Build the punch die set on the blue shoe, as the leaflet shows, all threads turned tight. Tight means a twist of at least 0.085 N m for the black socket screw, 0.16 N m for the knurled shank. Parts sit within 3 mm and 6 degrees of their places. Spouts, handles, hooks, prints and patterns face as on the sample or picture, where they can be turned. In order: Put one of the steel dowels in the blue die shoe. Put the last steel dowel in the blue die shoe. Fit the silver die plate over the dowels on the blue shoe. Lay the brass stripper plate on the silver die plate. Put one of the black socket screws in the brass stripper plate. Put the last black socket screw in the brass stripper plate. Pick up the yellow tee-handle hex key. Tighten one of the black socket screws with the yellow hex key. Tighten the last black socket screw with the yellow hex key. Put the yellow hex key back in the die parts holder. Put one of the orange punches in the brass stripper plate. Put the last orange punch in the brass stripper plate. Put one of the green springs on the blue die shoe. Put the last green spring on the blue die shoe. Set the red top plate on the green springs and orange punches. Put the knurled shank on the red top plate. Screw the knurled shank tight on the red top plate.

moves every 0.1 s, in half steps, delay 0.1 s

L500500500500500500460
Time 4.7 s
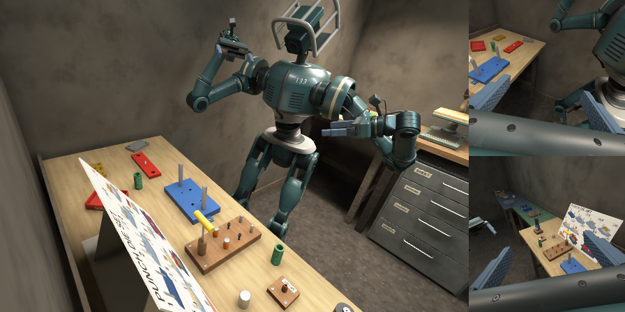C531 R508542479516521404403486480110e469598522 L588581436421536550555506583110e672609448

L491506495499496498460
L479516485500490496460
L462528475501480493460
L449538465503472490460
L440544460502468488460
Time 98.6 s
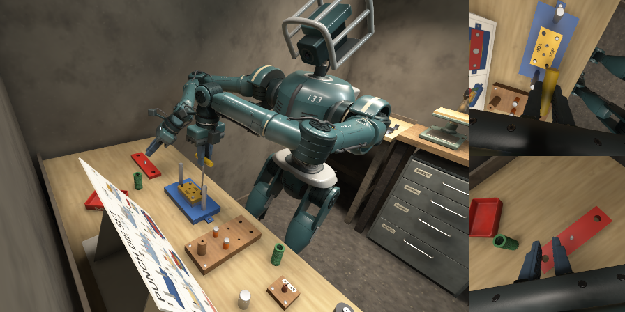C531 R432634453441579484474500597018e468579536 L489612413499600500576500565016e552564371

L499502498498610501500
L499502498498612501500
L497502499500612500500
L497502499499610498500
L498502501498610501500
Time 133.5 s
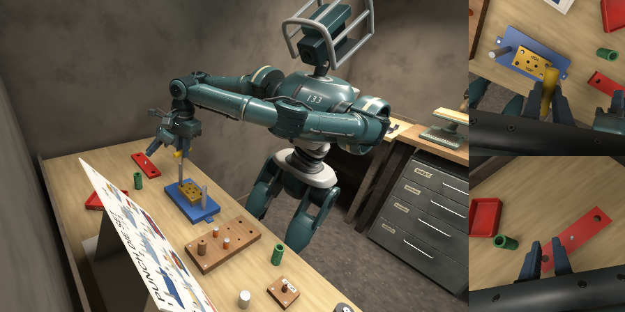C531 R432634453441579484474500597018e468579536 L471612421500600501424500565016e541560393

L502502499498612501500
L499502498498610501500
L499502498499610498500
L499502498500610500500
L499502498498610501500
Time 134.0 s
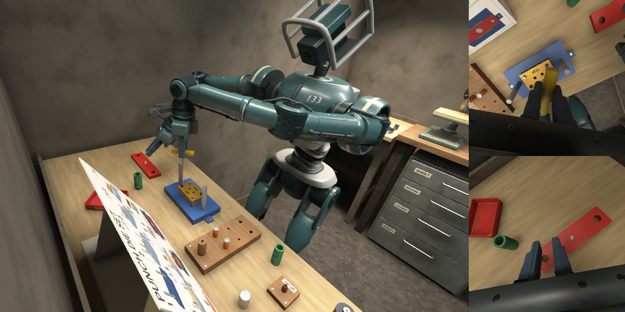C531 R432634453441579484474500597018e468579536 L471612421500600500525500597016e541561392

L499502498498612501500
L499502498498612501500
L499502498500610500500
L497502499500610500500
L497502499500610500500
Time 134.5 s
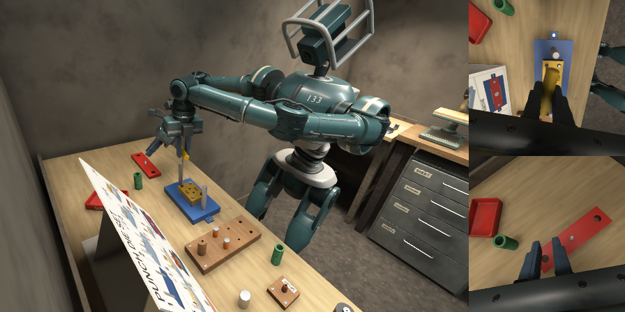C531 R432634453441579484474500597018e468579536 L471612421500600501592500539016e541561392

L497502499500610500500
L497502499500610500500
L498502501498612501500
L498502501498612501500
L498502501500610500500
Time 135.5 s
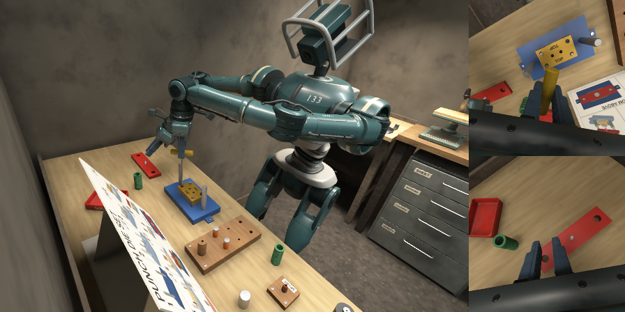C531 R432634453441579484474500597018e468579536 L470612421500600501493501400016e540562393

L501488502500510500500
L500484500500488500500
L500486500500482500500
L500492500500450500500
L500498500500414500500
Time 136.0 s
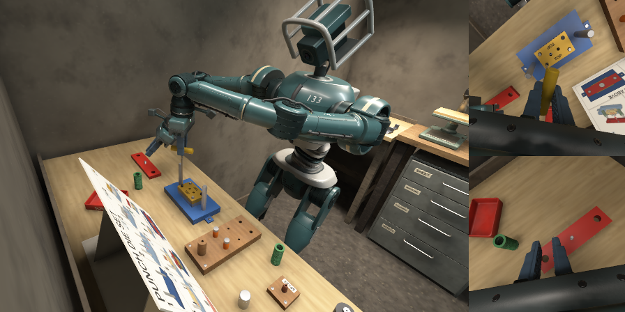C531 R432634453441579484474500597018e468579536 L470609421500600501489501401016e540561393

L502500499500396500500
L502500499500392500500
L501500497501392502500
L499500498501392502500
L500500500502392499500
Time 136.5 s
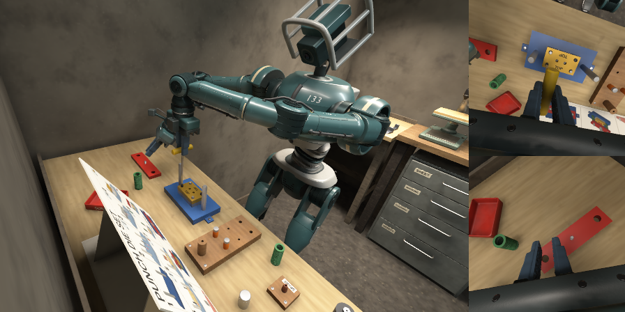C531 R432634453441579484474500597018e468579536 L471609421500600500575500434016e541560392

L501500502502390499500
L503502501500390500500
L502500499500392500500
L500500500501392502500
L500500500501390502500
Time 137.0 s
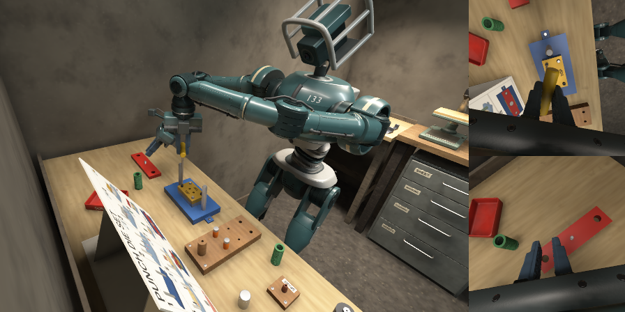C531 R432634453441579484474500597018e468579536 L471609421500600500596500528016e541560392

L500500500500390500500
L500500500502392499500
L501500502500392500500
L501500502500392500500
L501500502500392500500
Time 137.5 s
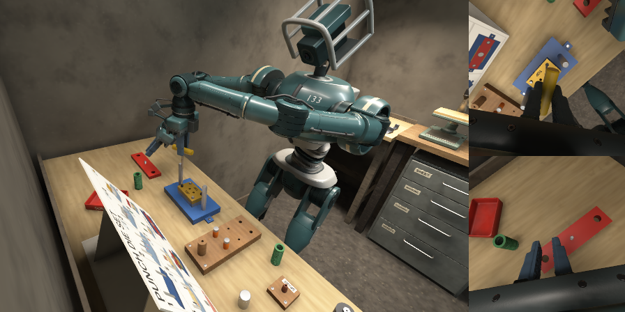C531 R432634453441579484474500597018e468579536 L471609421500600500528500596016e541559392

L500500500500392500500e500508500
L498500501500390500500
L498500501502390499500
L498500501500392500500
L500500500500392500500
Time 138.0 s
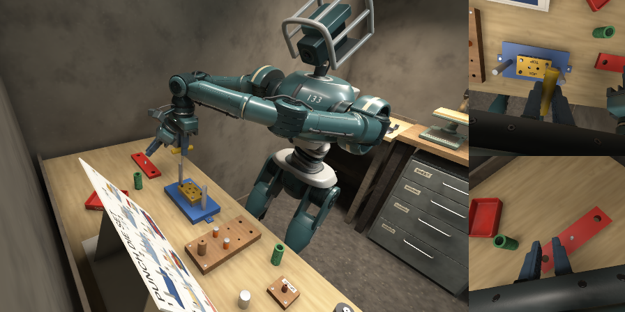C531 R432634453441579484474500597018e468579536 L471609421501600500434500575016e540560393

L500500500501392502500
L500500500501392502500
L500500500500392500500
L498500501502398499500
L498500501502434499500
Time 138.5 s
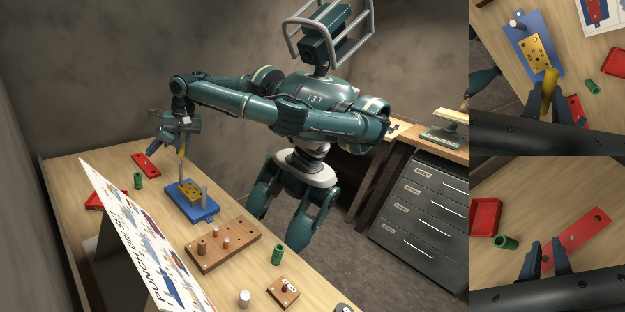C531 R432634453441579484474500597018e468579536 L471610421500600500401500486016e541559393

hold
hold
hold
L500502500
L499506498
L499512498
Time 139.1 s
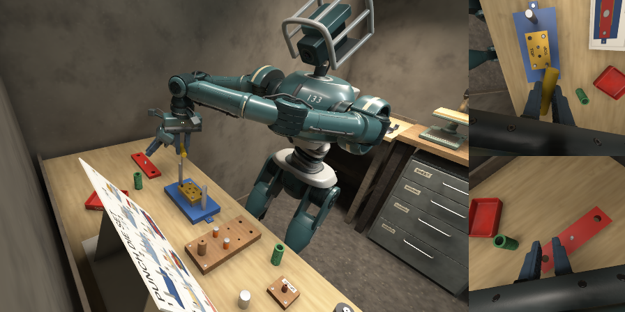C531 R432634453441579484474500597018e468579536 L470610421501600501405501468016e540559393

L499514498
L500510500
hold
hold
L500502500498544501500
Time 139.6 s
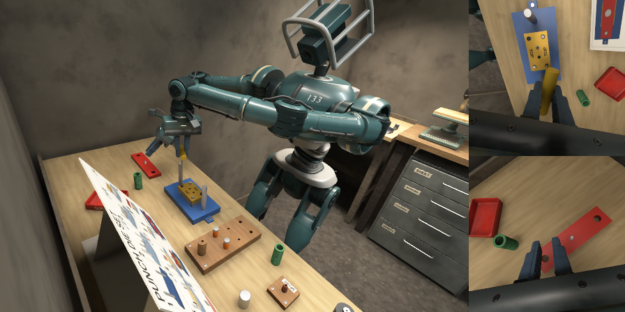C531 R432634453440579484474500597018e468579536 L470612421501600501405501468016e540560393

L500502500498590501500
L500502500498608501500
L502502499500610500500
L502502499500612500500
L500502500498612501500
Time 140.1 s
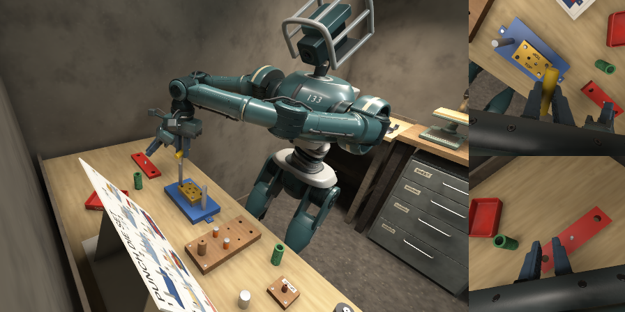C531 R432634453441579484474500597018e468579536 L471612421500600501412500548016e540560393

L500502500498610501500
L500502500498610501500
L499502498500610500500
L499502498500610500500
L499502498501612502500
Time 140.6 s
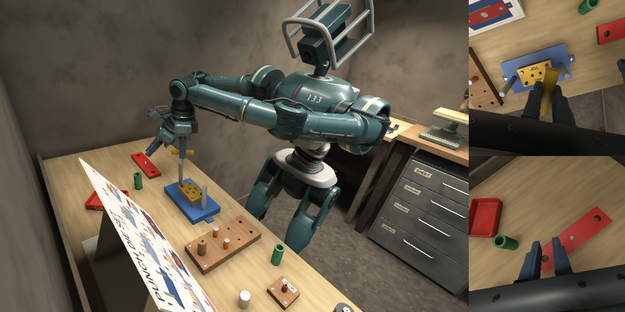C531 R432634453440579484474500597018e468579536 L471612421501600501494499600016e541561392

L500502500499612503500
L500502500499610503500
L499502498500610500500
L497502499500612500500
L497502499500612500500
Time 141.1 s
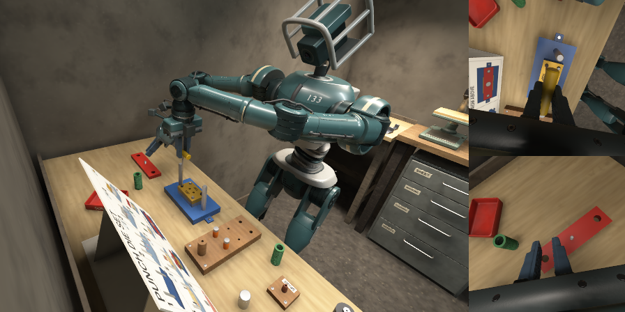C531 R432634453441579484474500597018e468579536 L471612421500600501582499557016e541562392

L500502500500610500500
L500502500501610502500
L500502500500610500500
L498502501500610500500
L498502501500612500500
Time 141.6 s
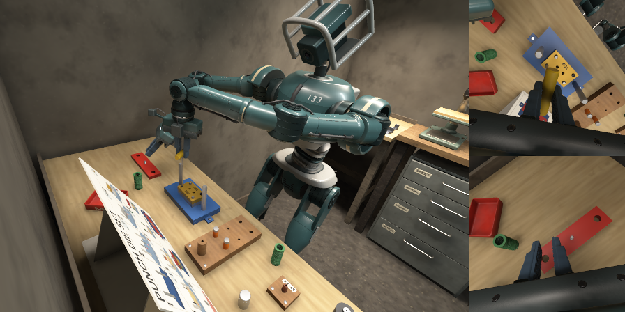C531 R432634453441579484474500597018e468579536 L471612421500600501592500460016e541562392

L498502501500612500500
L498502501500610500500
L498502501500610500500
L499502503500612500500
L501500502500602500500
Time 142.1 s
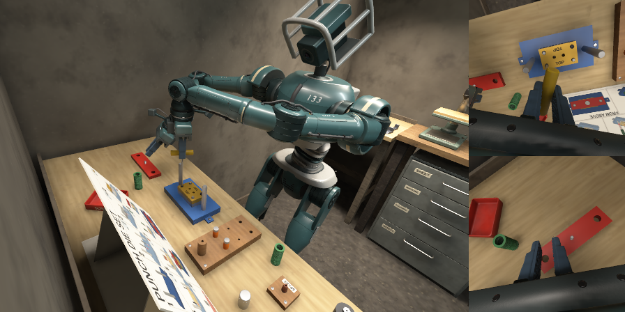C531 R432634453441579484474500597018e468579536 L470612421501600501514501401016e540562392

L501494502500558500500
L500488500500510500500
L500484500500488500500
L500488500500482500500
L500492500500450500500
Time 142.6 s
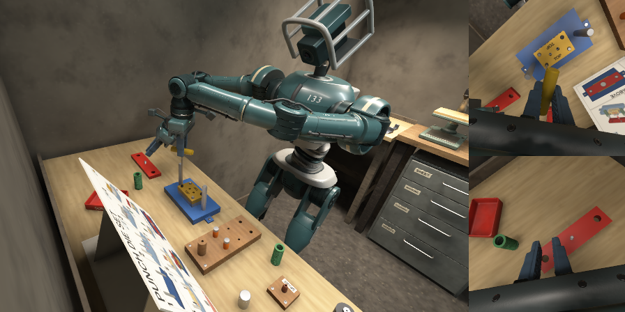C531 R432634453441579484474500597018e468579536 L471610421500600501484501401016e540561393

L500496500500414500500
L502500499500396500500
L502500499502392499500
L501500497502392499500
L500500500500392500500
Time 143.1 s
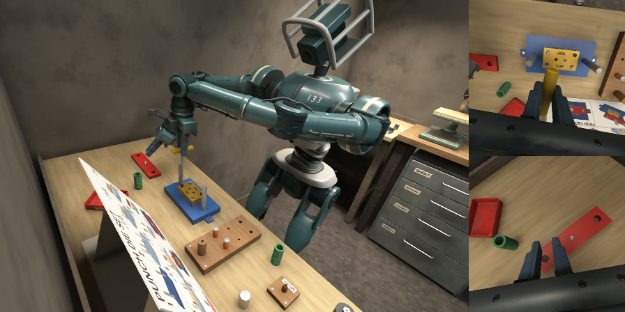C531 R432634453441579484474500597018e468579536 L471609421501600501561501421016e540561393

L500500500500390500500
L501500502500392500500
L502500499502392499500
L500500500502392499500
L500500500500390500500
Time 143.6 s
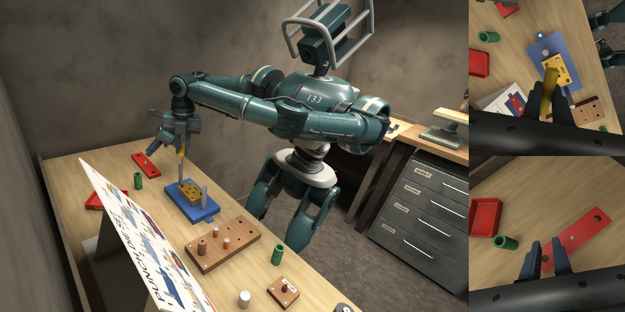C531 R432634453441579484474500597018e468579536 L471609421500600501600499509016e541560392

L501502502500390500500
L501500502500392500500
L500500500500392500500
L500500500500390500500
L501500502500392500500
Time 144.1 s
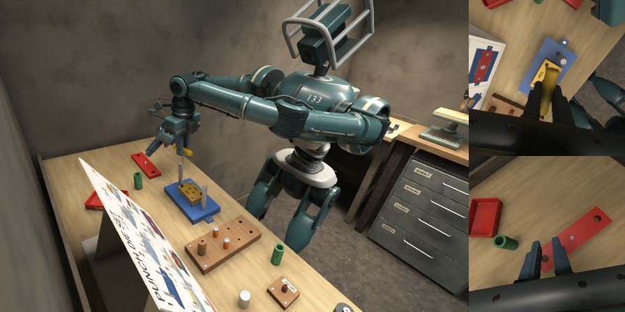C531 R432634453441579484474500597018e468579536 L471610421500600501546499589016e541559392

L500500500500392500500
L498500501502392499500
L498500501502390499500
L500500500500390500500
L500500500500392500500
